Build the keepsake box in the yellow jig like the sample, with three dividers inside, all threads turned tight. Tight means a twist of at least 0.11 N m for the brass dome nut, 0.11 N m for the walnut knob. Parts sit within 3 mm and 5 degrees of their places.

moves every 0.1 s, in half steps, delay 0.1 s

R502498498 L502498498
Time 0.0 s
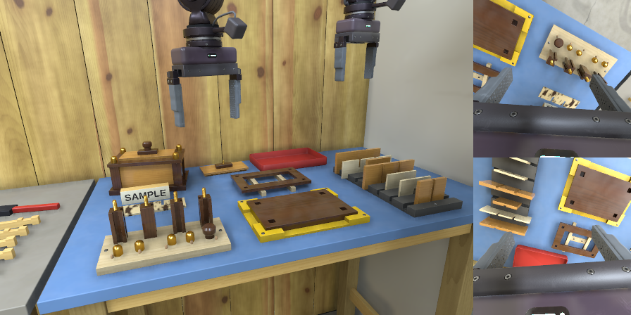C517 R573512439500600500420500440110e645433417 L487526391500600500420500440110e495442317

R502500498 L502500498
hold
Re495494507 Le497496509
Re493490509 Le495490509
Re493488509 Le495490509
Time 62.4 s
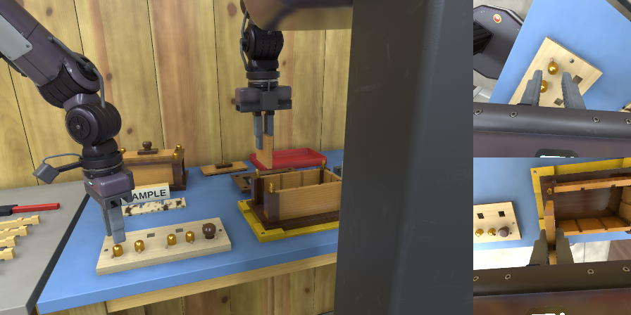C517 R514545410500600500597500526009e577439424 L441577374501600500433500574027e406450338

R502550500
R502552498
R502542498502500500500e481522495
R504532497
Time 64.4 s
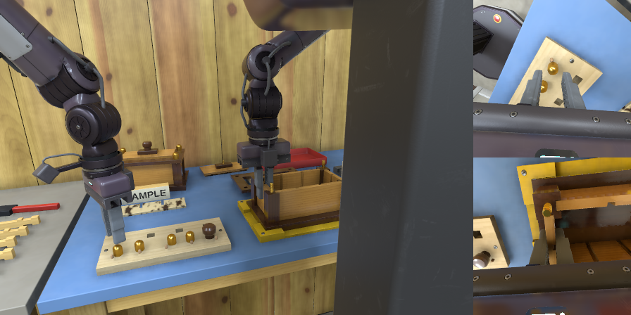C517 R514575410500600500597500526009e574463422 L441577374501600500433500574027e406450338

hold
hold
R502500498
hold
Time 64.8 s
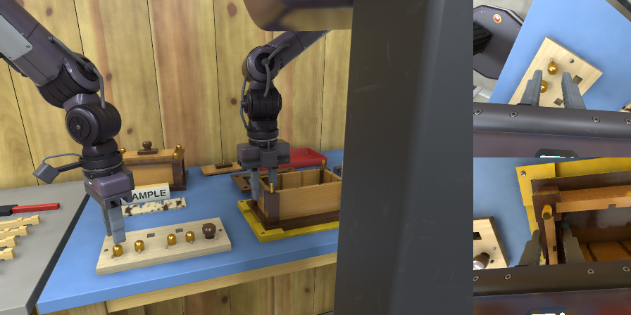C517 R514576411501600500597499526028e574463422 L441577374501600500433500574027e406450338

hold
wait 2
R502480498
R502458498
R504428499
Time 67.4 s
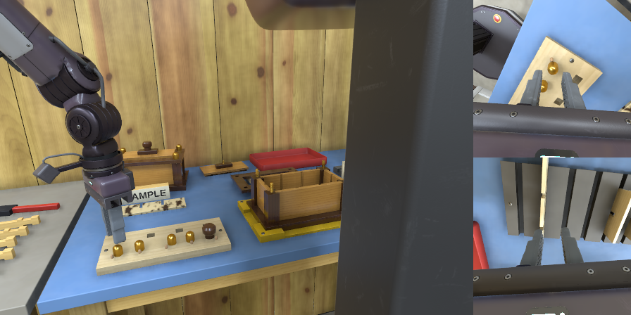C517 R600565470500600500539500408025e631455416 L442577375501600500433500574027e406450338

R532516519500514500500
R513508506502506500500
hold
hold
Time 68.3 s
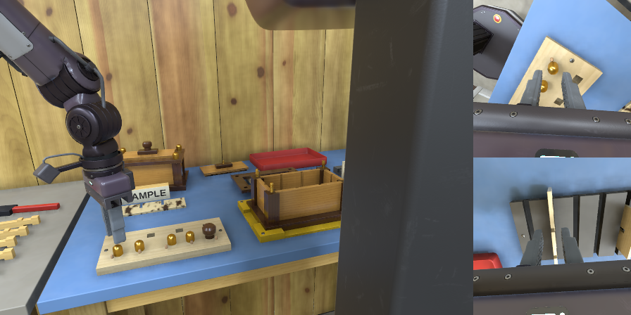C517 R609568476500600500526500404025e629458416 L442577374501600500433500574027e406450338

hold
hold
R502500498
hold
R502506498
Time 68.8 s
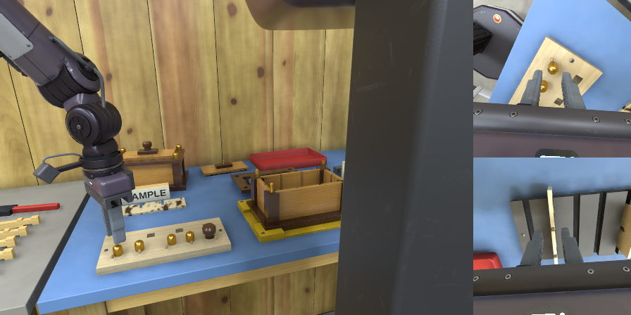C517 R608568476500600500526500404025e629458416 L442577374501600500433500574027e406450338

R502518498
R503536495
R504550497
R502552498
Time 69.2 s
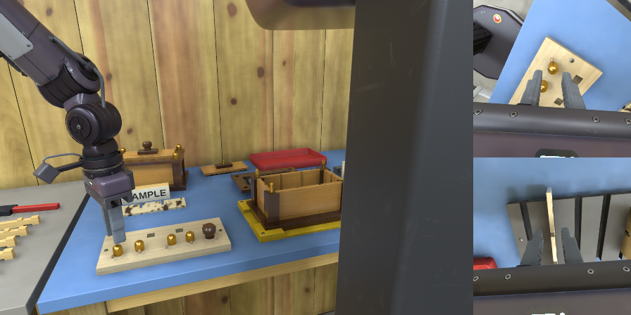C517 R609574476500600500526500404025e627460417 L442577374501600500433500574027e406450338

R500542498
R502524498500500500475
R502508498
hold
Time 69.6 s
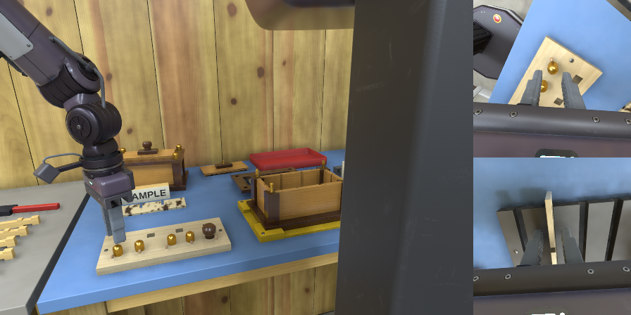C517 R609582476500600500526500404025e622467418 L442577375501600500433500574027e406450338

hold
hold
hold
hold
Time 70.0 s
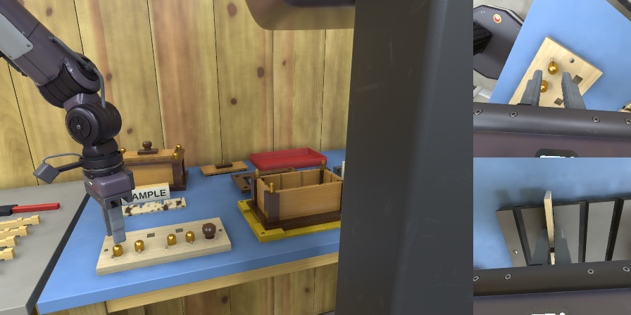C517 R608582476500600500526500404005e622467418 L442577374501600500433500574027e406450338

hold
R501492496
R501480496
R502468498
R502462498
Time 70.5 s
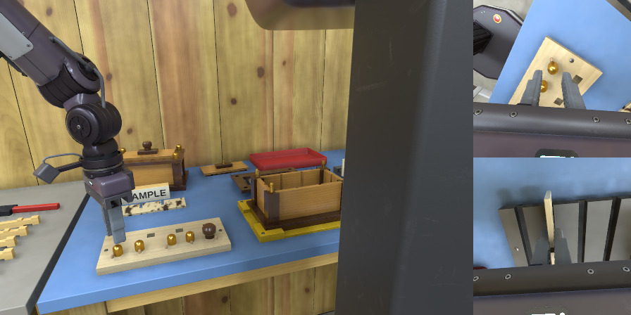C517 R608579476500600500527500404005e623466417 L442577375501600500433500574027e406450338

R501444496
R499420494
R483410481e532446495
R454418453
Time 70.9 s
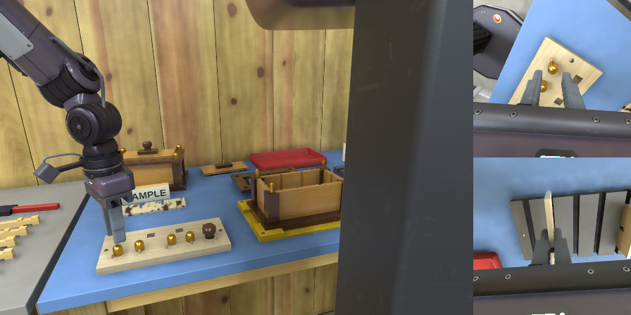C517 R608565476500600500526500404005e630458416 L442577375501600500433500574027e406450338

R430434433
R416450423
R411460417
R409464418e491488508
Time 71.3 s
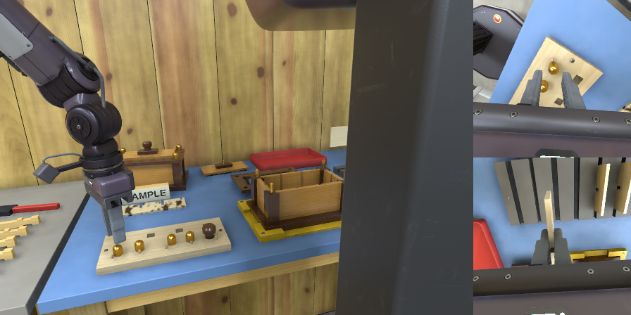C517 R592552461500600500526500404005e637450413 L442577374501600500433500574027e406450338

R409466418e482486513
R411466417
R411466415
R411466415e450480529 Le503502504
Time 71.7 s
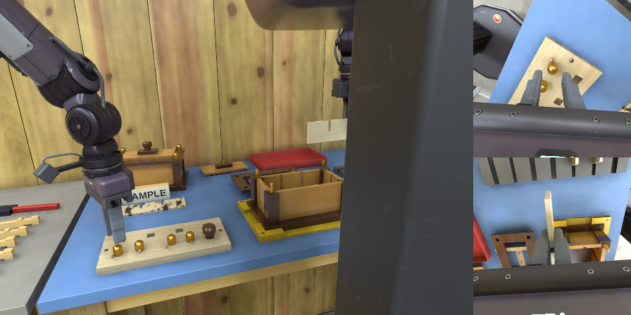C517 R571544443500600500526500404005e634447414 L441577375501600500433500574027e406450338

R411468415e435468533
R411472417e420466533
R421494426498502500500e420488530
R440528441e435516523
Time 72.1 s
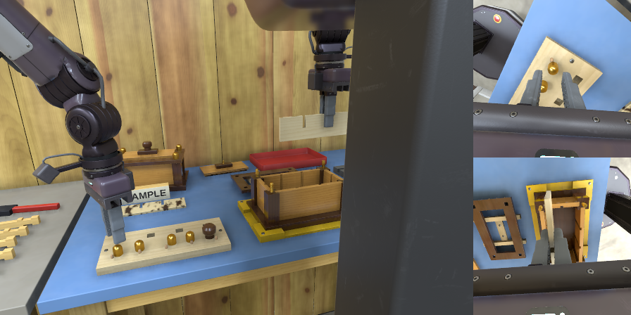C517 R551538425501600500527500404005e621441421 L441577374501600500433500574027e406450338

R463548461
R487548484
R501536496
hold
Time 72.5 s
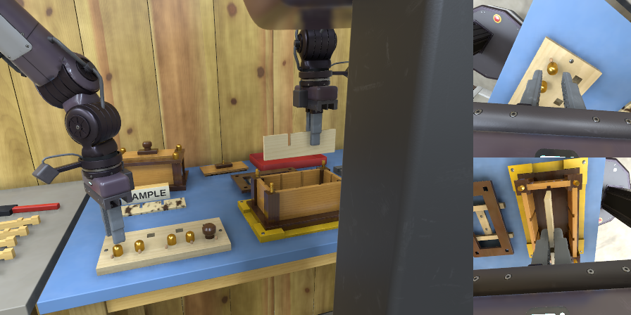C517 R544548418501600499526499403005e610446425 L441577375501600500433500574027e406450338

hold
R500498498
hold
R502512500
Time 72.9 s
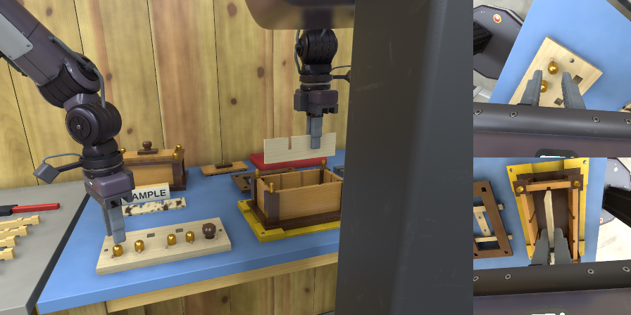C517 R544549418500600500526499403005e610448425 L441577374501600500433500574027e406450338

R500538500502500502500
R500550500
R502546500
R502536498
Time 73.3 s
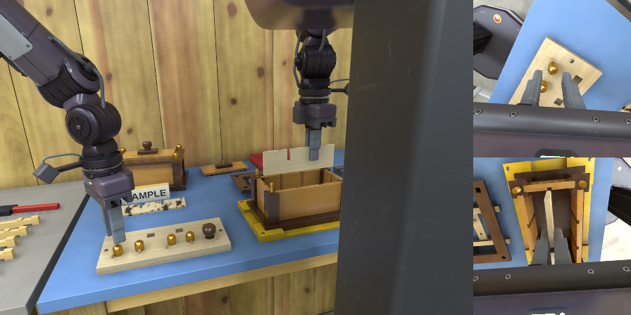C517 R543557419500600500526500403005e609452425 L441577374501600500433500574027e406450338

R501528496
R502518498
hold
hold
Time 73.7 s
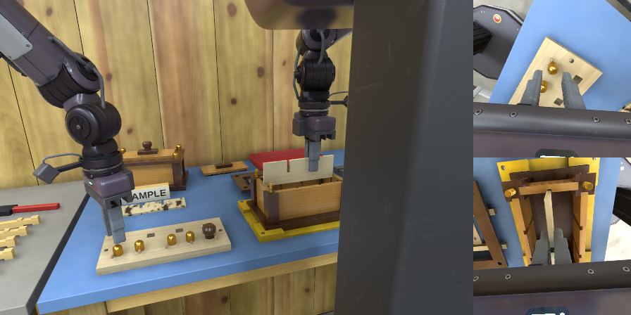C517 R543562418500600500526500403005e608456424 L441577374501600500433500574027e406450338

hold
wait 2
R504498499
hold
hold
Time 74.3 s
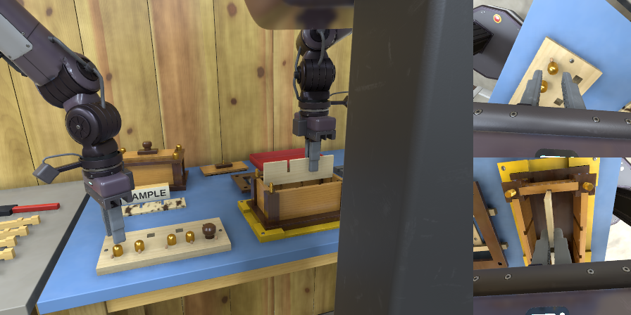C517 R544562419500600500526500403005e608456424 L441577374501600500433500574027e406450338

hold
R504510497
R504522497
R502532498e486514500
R502536498
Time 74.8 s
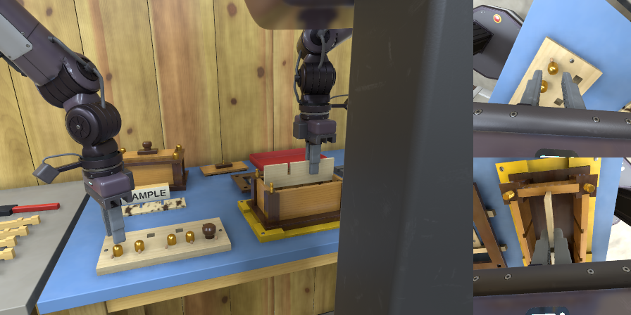C517 R544565418500600500526500403005e607458424 L441577374501600500433500574027e406450338

R502536498
R502536498
R502532500
R502526498
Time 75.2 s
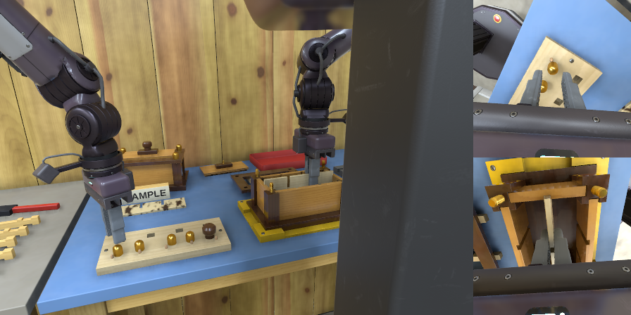C517 R544573418500600500526500403005e605462424 L441577374501600500433500574027e406450338

R502518498
R502510498500500500521
R502504498
hold
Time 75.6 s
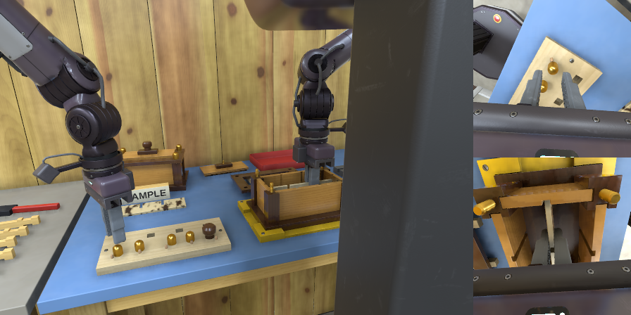C517 R544578418500600500526500403005e604465423 L441577374501600500433500574027e406450338

R502500500
hold
hold
hold
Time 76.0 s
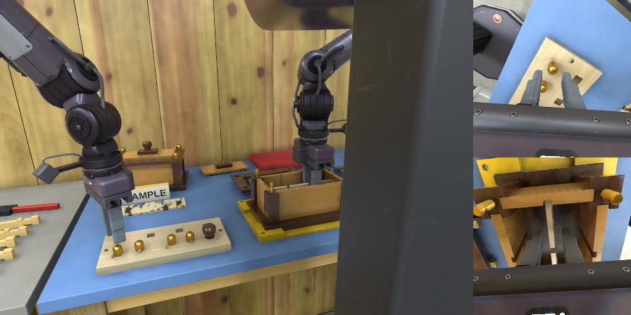C517 R544578419500600500526500403026e604465423 L441577374501600500433500574027e406450338

hold
hold
hold
R502478498
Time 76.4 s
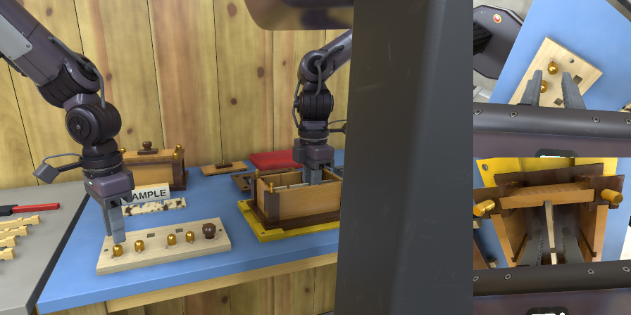C517 R544578419500600500526500403026e604465423 L441577374501600500433500574027e406450338

R504456497
R512436500e517460505
R527426506e533450503
R562442518e561454492
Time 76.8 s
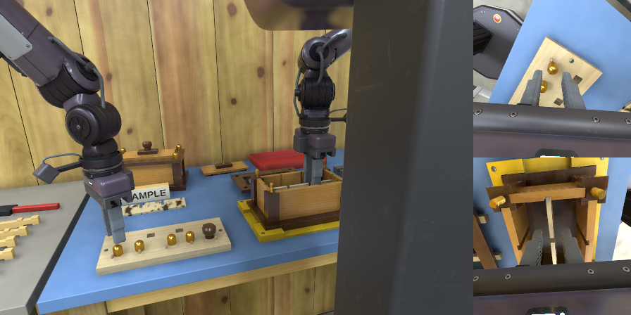C517 R544570419500600500526500403026e607460424 L441577374501600500433500574027e406450338

R598472530e590460479
R617494535
R622504537
R620508537
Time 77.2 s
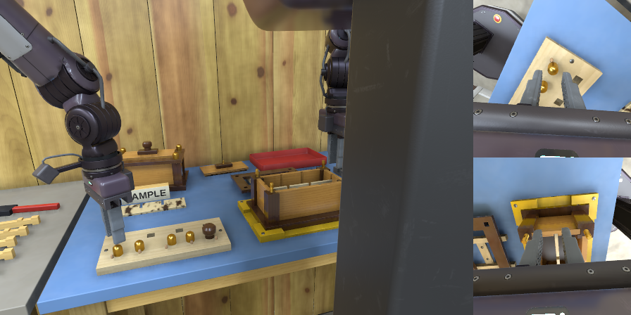C517 R563562425500600500526500403026e625451419 L442577374501600500433500574027e406450338

R620510537e582502444
R620510539e575506441
R620510537e565510441
R616510538
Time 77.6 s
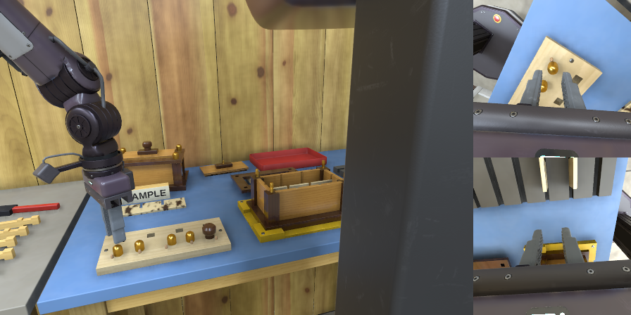C517 R590564434500600500526500403026e644450407 L441577374501600500433500574027e406450338

R609512533
R577514524
R543514513
R519508505
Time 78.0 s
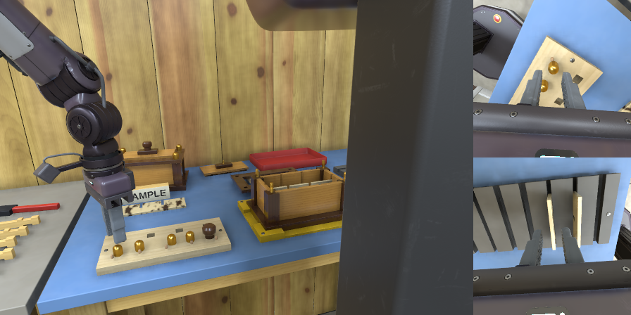C517 R612567441499600500526500403026e652451398 L442576374501600500433500574027e406450338

hold
hold
hold
hold
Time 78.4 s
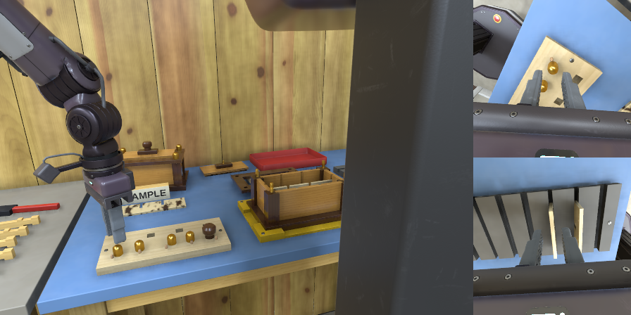C517 R614568442500600500526500403026e653452398 L442577375501600500433500574027e406450338

hold
R500514498500498500500
R500530498
R500546498
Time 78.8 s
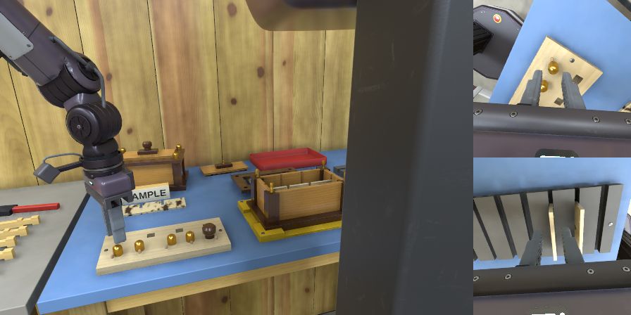C517 R614570442500600500527500404026e652452398 L442577374501600500433500574027e406450338

R500554500e484538511
R500548498e484536511
R501536496500500500474e486520511
R502518498
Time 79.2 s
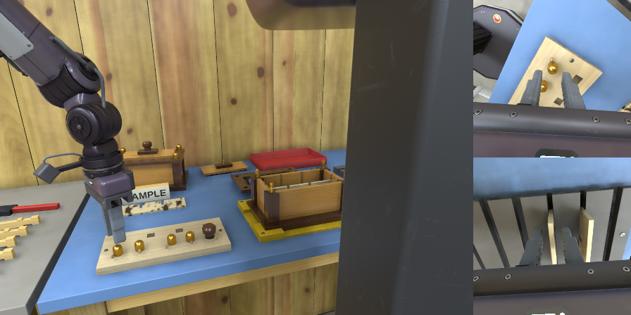C517 R614581442500600500527500404026e649459401 L442577375501600500433500574027e406450338

R502504498
hold
hold
hold
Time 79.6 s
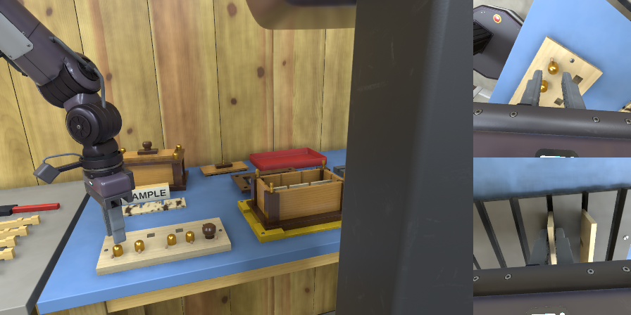C517 R614583442500600500527500404005e648460401 L442577374501600500433500574027e406450338

hold
hold
R502496498
R502488498
R502478498
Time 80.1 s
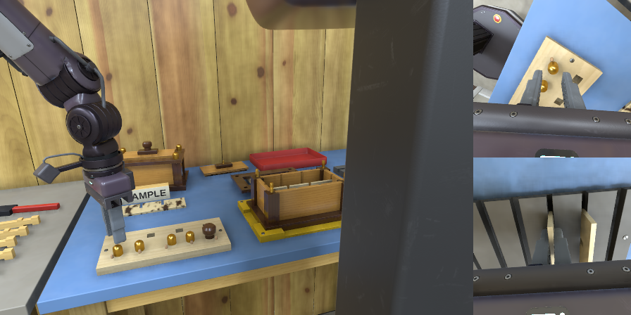C517 R614582442500600500527500404005e648460401 L442577374501600500433500574027e406450338

R502468498
R500460498
R500440500
R498418498
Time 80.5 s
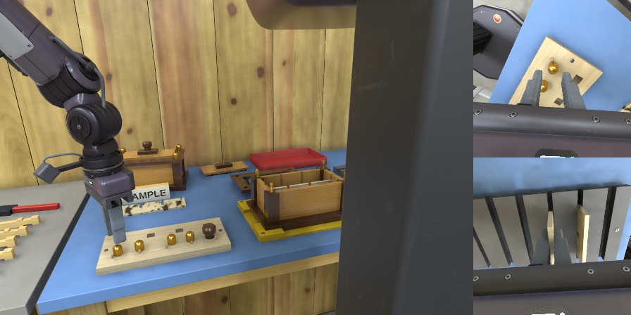C517 R614574442500600500527500404005e650457399 L442577374501600500433500574027e406450338

R485412492500492500500
R465418487500480500500
R432438479500464500500e487472520
R404456473500450500500e468478542
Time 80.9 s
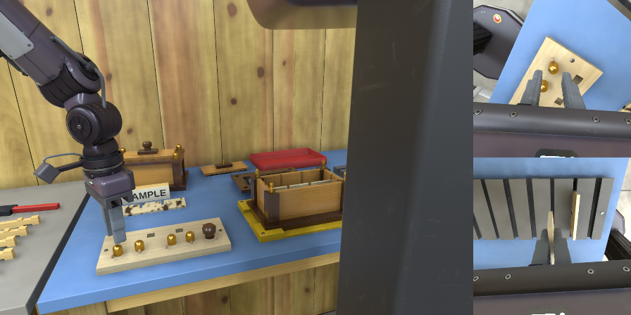C517 R608556440500600501537501407005e655450395 L442576374501600500433500574027e406450338

R392468469500444498500
R387472468500444500500
R387474466498442500500
R391476465498442500500
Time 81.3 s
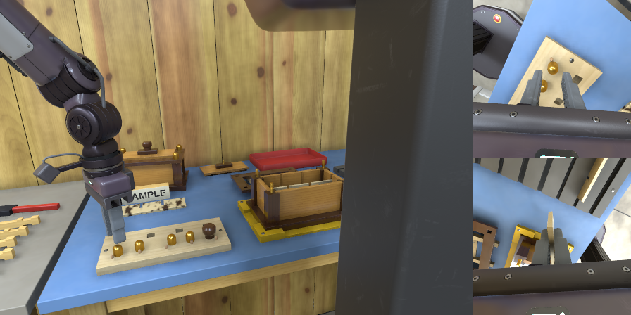C517 R584549434500600500573500431005e646447405 L441577375501600500433500574027e406450338

R389476468500442502500
R389474468500442502500e408488556
R391474467500442500500e401482551
R391476467500442500500e397486541 Le500504502
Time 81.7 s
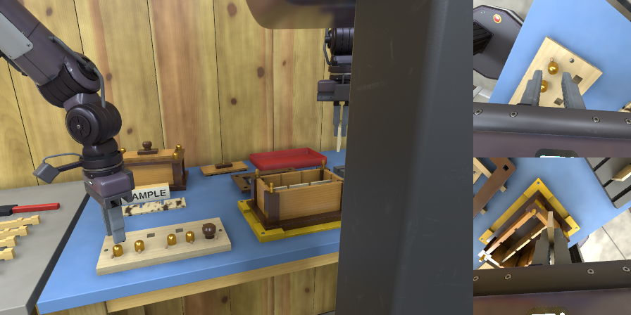C517 R559544427500600500596500470005e628445418 L441576374501600500433500574027e406449338

R391478467500444502500e396494531
R393484469500446502500e396496523
R413508474500454502500e403504514
R436534480500466500500
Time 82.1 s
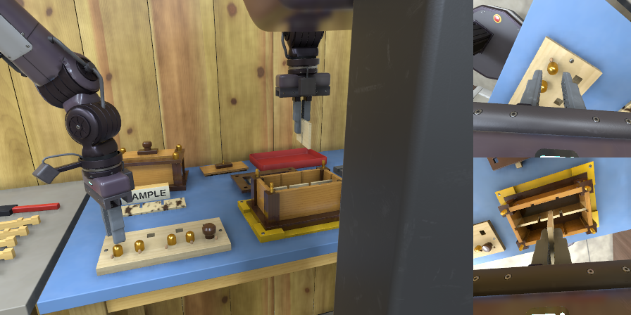C517 R534540420500600500599500513005e605442426 L441577374501600500433500574027e406450338

R468542489500482502500
R493538495500494502500
R504522497
hold
